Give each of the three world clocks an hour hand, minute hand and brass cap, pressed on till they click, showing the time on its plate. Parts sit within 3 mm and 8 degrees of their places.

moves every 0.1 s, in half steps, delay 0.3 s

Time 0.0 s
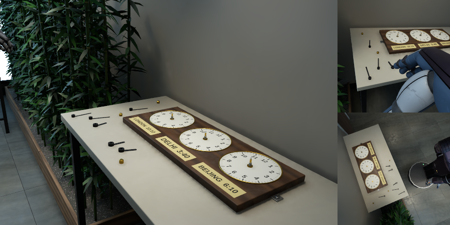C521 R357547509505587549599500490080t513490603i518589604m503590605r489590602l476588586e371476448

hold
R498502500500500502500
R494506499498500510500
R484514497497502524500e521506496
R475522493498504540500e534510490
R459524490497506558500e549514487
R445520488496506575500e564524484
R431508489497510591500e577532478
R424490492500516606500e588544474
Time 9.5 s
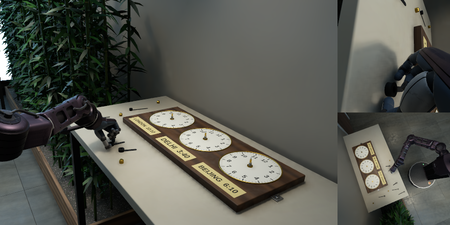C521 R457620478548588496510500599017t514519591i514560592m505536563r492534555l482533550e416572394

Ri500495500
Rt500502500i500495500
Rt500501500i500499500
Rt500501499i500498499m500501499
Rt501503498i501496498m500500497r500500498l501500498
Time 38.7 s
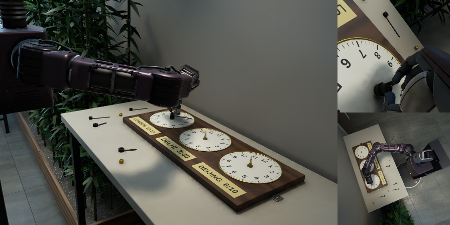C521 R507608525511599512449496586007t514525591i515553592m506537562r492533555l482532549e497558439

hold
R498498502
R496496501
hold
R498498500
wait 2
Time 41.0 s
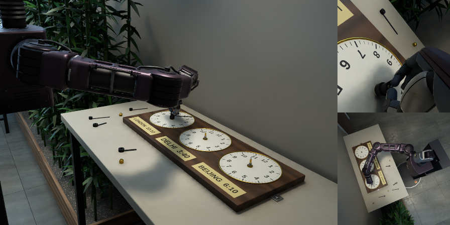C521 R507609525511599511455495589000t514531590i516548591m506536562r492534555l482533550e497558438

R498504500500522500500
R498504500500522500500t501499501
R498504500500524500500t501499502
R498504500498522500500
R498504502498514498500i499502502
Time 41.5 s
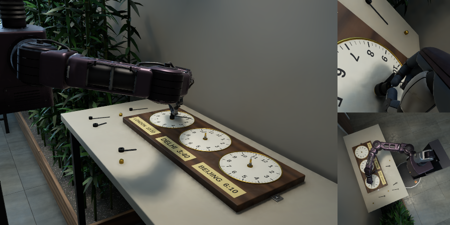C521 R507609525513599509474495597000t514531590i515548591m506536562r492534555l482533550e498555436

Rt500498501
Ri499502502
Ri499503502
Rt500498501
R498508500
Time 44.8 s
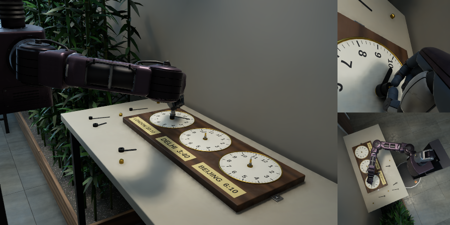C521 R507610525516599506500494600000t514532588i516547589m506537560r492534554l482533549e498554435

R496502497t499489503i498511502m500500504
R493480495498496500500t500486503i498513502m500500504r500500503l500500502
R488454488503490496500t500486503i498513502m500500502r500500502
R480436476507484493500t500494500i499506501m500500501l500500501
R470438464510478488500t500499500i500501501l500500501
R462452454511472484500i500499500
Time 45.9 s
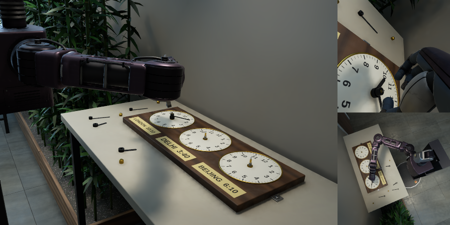C521 R500596515524596517478488597017t514518591i514560591m506536562r492534555l482533550e496548420

R452500440497464483500
R450502440492464486500
R452500440488464490500
R452500442481464494500
R456500443478464498500
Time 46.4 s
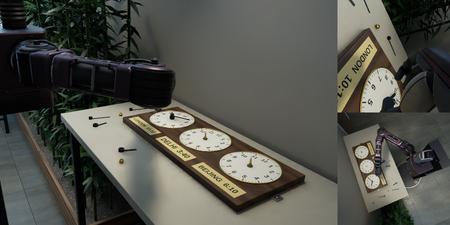C521 R489595500532590529448491585017t514518591i514560591m506536562r492534555l482533550e491547404

R459500447477466504500
R461500450474468507500
R464500454473470511500
R465502457473470515500
R467508459474472519500
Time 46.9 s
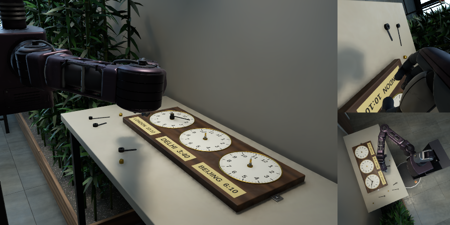C521 R477595485528592526424505565017t514518591i514560591m506536562r492534555l482533550e486545395

R471518462476474520500e510500514
R474530467478476520500e511504516
R477542473481480517500e511510518
R483550481488486512500
R490546488492490509500
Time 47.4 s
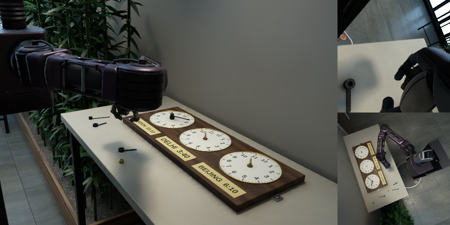C521 R468597473511599510410506543017t514518591i514560591m506536562r492534555l482533550e487545396

R495538495
R498526500
R498514502
hold
hold
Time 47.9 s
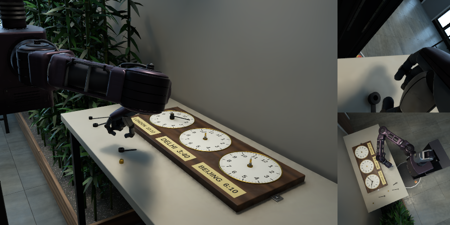C521 R465608468500600501405500531017t514518591i514560591m506536562r492534555l482533550e489548400

R500500502
hold
R500502502
R500514502500502500500
R499528504500504500500
R499538504500506500500
R499540504
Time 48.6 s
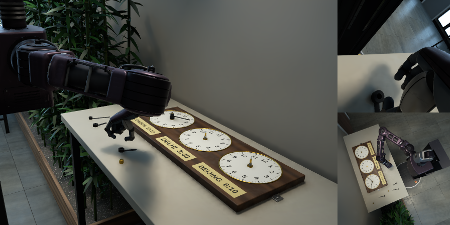C521 R465610468500600501405500531017t514518591i514560591m506536562r492534555l482533550e489549400

R500532502
R498520502
hold
hold
hold
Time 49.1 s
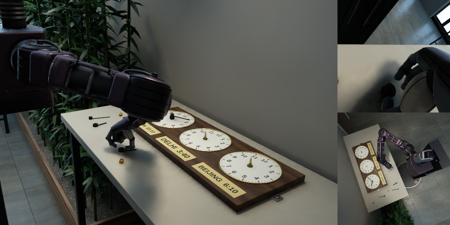C521 R465619469500600501406500534017t514518591i514560591m506536562r492534555l482533550e490553402

Rt500504500i500495500
hold
Ri501495500
Rt501503500i501495500
Ri501495500
Rt500502499i500495500
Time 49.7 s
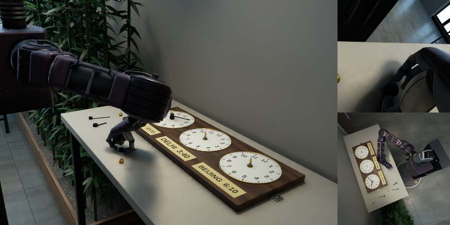C521 R465620469500600501406500534014t514520591i514558591m506536562r492534555l482533550e490553402

Rt500499500i500499500
Rt500501499i500498499m500500499r500500499l500500499
Rt500503498i501497498m500500497r500500497l501500498
hold
Rt500504499i501495499m500500497l501500498
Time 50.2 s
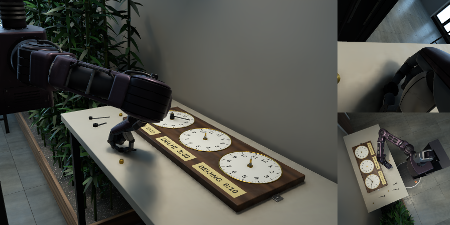C521 R465620469500600501406500534008t514523591i515551592m506536562r492534555l482533550e490553402

R498500500i500495498m500500497r500500498l500500498
Rr500500498l500500498
Rm500500497r500500498l500500498
hold
R500500502498502500500
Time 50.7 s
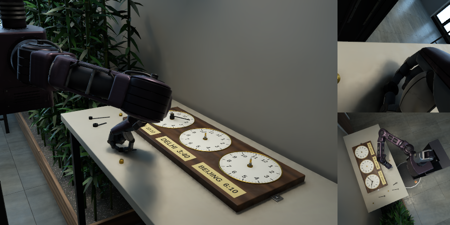C521 R465620469500600501406500534006t515525590i515551592m506537558r492534552l483533547e490553402

Rm500501499r500501499l500501499
R500500502500500500500
hold
Rr499501499l500501499
hold
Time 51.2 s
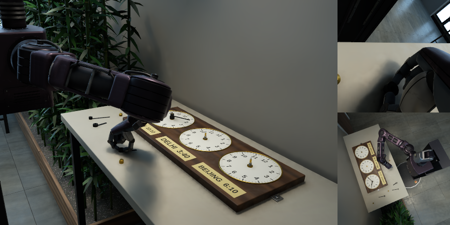C521 R465620468500600500406500535006t515525590i515551592m506537555r492534550l482533545e490553402

R498492500
R498482500
R500466500500502500500
R504452501500504500500
R511436498500512500500e489468473
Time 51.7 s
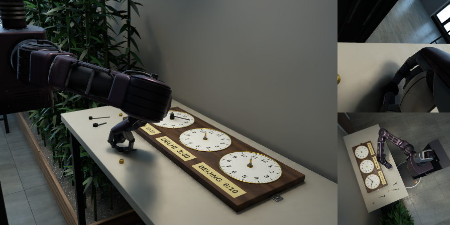C521 R465619468500600500406500534007t515525590i515551592m506538554r491535549l482535544e489553402

R520428494500520500500
R530428490500528500500
R539436489500534500500
R543454488498538500500
R545468488498542500500
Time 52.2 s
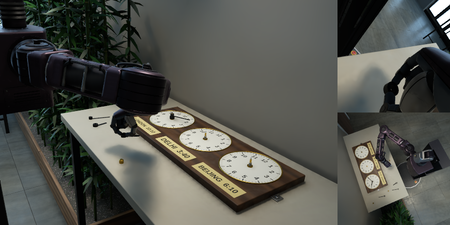C521 R468604467500600501410500544007t515525590i515551592m506538554r491535549l482535544e487547397

R545482486500542500500
R545494486500540500500
R545500488500540500500
R545500488500540500500
R545500488500540500500
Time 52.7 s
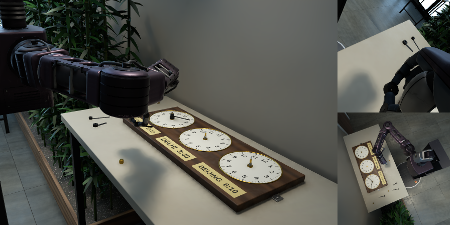C521 R480595464500600501431499572007t515525590i515551592m506538554r491535549l482535544e480545387

R545500486500542500500
R545500488500542500500
R543500488500540500500
R545500488498540498500
R545500486498540498500
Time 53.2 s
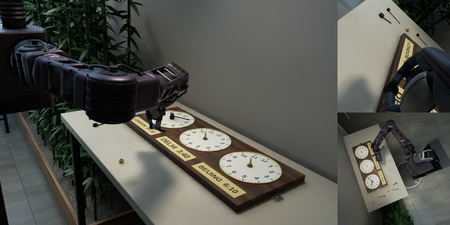C521 R492595460499600501461499592007t515525590i515551592m506538554r491535549l482535544e475545382

R545498486500542500500
R545498488500542500500
R545500488500540498500
R545500488500540498500
R545500488500540500500
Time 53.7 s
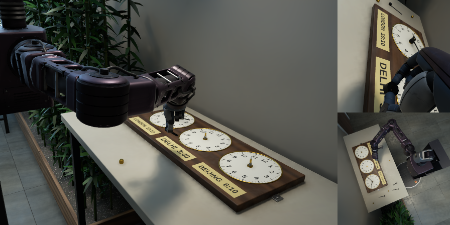C521 R503595457499600501496499600007t515525590i515551592m506538554r491535549l482535544e472546378

R545498486500542500500
R543498488500540500500
R545500488498540500500
R545500488498540498500
R545498488500542498500
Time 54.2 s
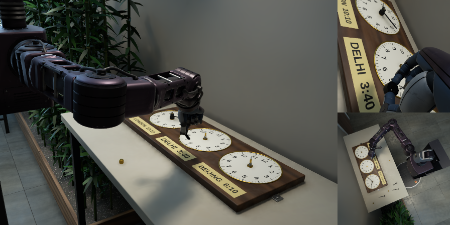C521 R514595454500600501527499596007t515525590i515551592m506538554r491535549l482535544e471546378

R545498488500542498500
R545500488500540500500
R545500486500540500500
R543500486500540500500
R543498488498542500500
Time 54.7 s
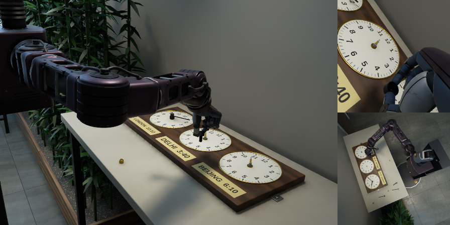C521 R527595450500600501563499578007t515525590i515551592m506538554r491535549l482535544e472546379

R545498488498542500500
R545498488500540498500
R545500486500540498500
R545498488500540500500
R545498488498542500500
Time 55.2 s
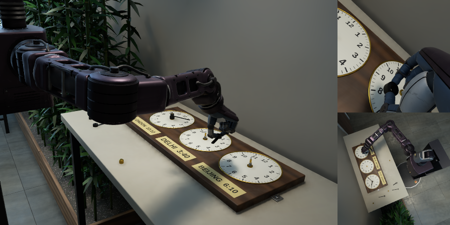C521 R539595446499600500586500551007t515525590i515551592m506538554r491535549l482535544e476546382

R545502488498542500500
R543506488500540498500
R543514488500540498500
R541524487500538498500
R534532490498532500500
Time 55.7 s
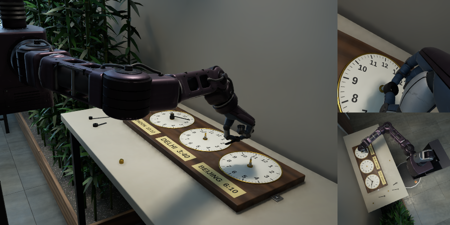C521 R550595443499600500598500521007t515525590i515551592m506538554r491535549l482535544e481546388

R526534493498524500500e521490528
R515528497500514500500e514486521
R507516497500508498500
R498510500
Ri501495497
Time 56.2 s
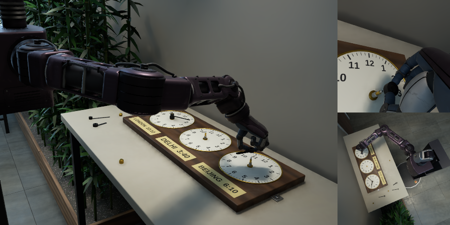C521 R560603440500600500599500489007t515525590i515551592m506538554r491535549l482535544e487547396

hold
hold
R498500502500498500500
R497502504500492500500
R497506504500490500500
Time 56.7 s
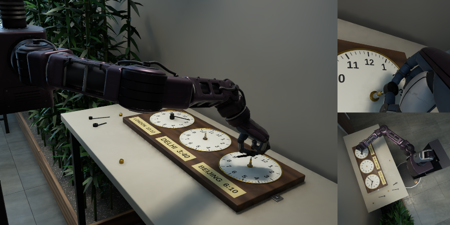C521 R561605440500600501599500487007t515525590i515551591m506538554r491535549l482535544e488546397

R497508504500490500500
R497510504
R497510504500496500500
R498512502
R498512500
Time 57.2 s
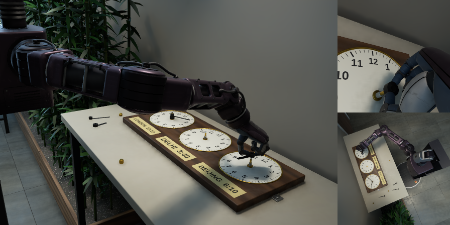C521 R561606440500600501600500494007t515525590i515551591m506538554r491535549l482535544e487547397

R498510502
R498510502
R498510502
R498512502
R498510502
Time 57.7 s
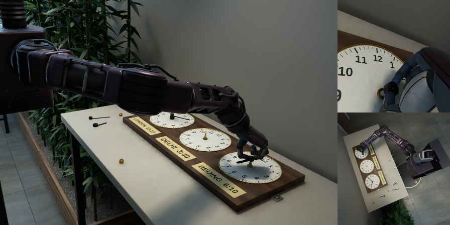C521 R560609440500600501600500495007t515525590i515551591m506538554r491535549l482535544e488548398

R498508500
R498506502
hold
R498500502
hold
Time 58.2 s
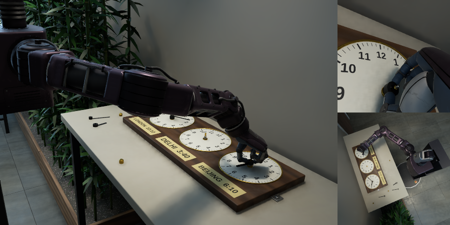C521 R560612440500600501600500495007t515525590i515551591m506538554r491535549l482535544e488549398

hold
Rt500501500i501497499
Rt500501500i500499500
Rt500498500i500502500
Rt500497500i500503500
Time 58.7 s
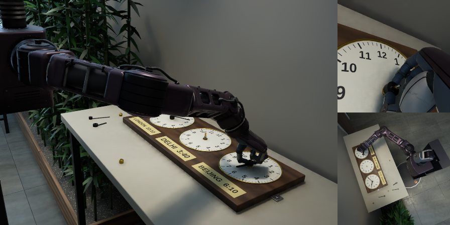C521 R560613440500600501600500495007t515525590i515551591m506538554r491535549l482535544e488549398

hold
Rt500499500i500503500m500500501r500500501l500500501
Rt500501500i499502500m500499504
R496496501m500500505r500500502l501498503
R494492501496500499500m500500505r501498503l501498503
R496486499486498497500m500500504r501498503l500499502
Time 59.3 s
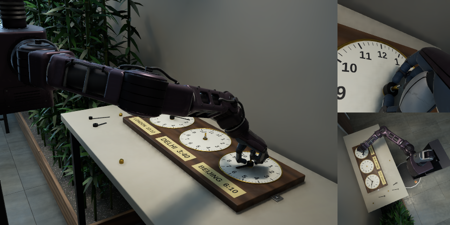C521 R560613440500600501600500495012t515522591i515555592m506538555r491535549l482535544e488549398

R496486499481498494500r500499503l500500501
R498490502479498494500l500500501
R498496500482498497500l501499502
Rr500500501l500500501
Rr500500501l500500502
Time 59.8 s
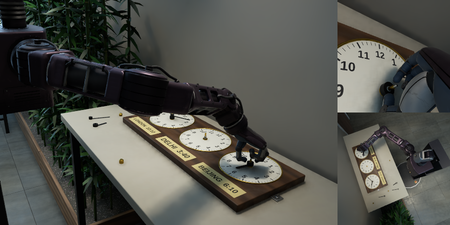C521 R560611440502600493600498496011t515523591i514556592m506537562r492533553l482533547e488548399

R498498502
Rr500501501
hold
hold
Rt500505500i501495500
hold
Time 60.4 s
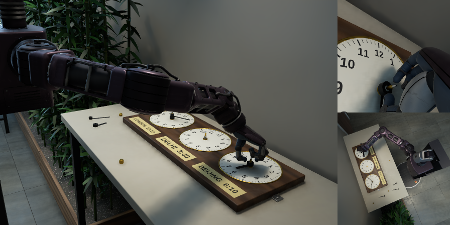C521 R560610439503599485600496497011t515523591i514556592m506537562r492534555l482533550e489548400

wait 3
Rt500499499i500497499r500500499l500500499
Rt500501500i500499500r500499500l501500500
Rt500501499i500498499r500500499l500500499
Rt500501500i500501500r500500501l500500501
R498500502
hold
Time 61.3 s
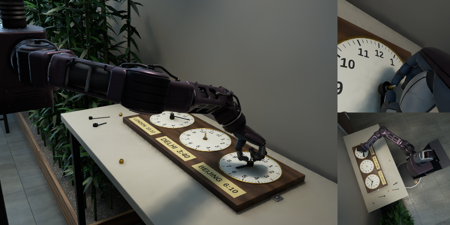C521 R560610439503599485600496497002t515528590i515549591m506537562r492534555l482533550e489548400

hold
Rl500500499
R498500500
R498502500
R498508500
R498508502500496500500
R498506502500492500500
R498508500500490500500
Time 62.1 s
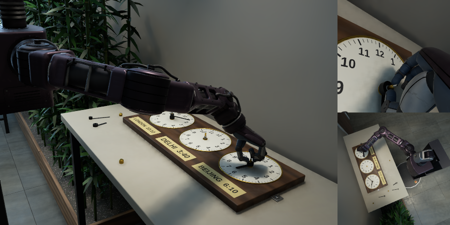C521 R560611439503599485600496497002t515528590i515550591m506537562r492534556l482533550e489548400

R498512500i499500501
R498514500t500499501
Ri500501501
Rt500502500i500498500m500500499r500500498l501500499
Rm500500497l501500498
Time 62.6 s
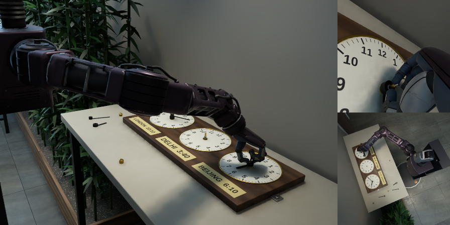C521 R560612439505599486600496502002t515529589i515550591m506537562r492534556l482533550e489549399

Rr500500497
R498512500m500500497l500500498
R498516500t501500501i500500501m500500497r500500498l500500498
R498522500
R498528502r500500498l500501499
